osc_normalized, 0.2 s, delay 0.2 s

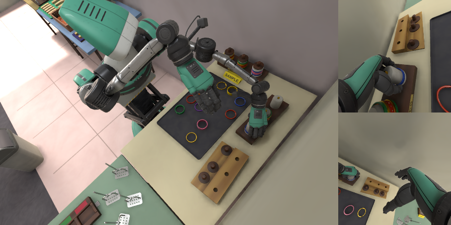R 585 -18 472, 0 0 -100, 99 -17 0, 96, tips 15 -12 123, 21 106 124, 4 106 125, -13 107 122, -28 104 102. L 707 171 54, 0 0 -100, -55 84 0, 53, tips 14 -12 124, 21 -80 126, 4 -81 125, -13 -75 122, -28 -90 109. Base. Camera 816 -288 985, -46 26 -85, 73 66 -20

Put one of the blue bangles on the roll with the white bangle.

[0.000, 0.000, 0.000, 0.000, 0.000, 0.000, -1.00, 0.000, 0.000, 0.000, 0.000, 0.000, 0.000, 0.000, 0.000, 0.000, 0.000, 0.000, 0.000, 0.000, 0.000, 0.000, -0.001, -0.001, 0.006, 0.000, 0.000, 0.000, -0.18, -0.002, 0.025, 0.000, 0.001, -0.024, 0.001, -0.002, -0.024, 0.001, 0.000, -0.012, 0.000, 0.000, -0.008, -0.007, 0.000, 0.000, 0.000]
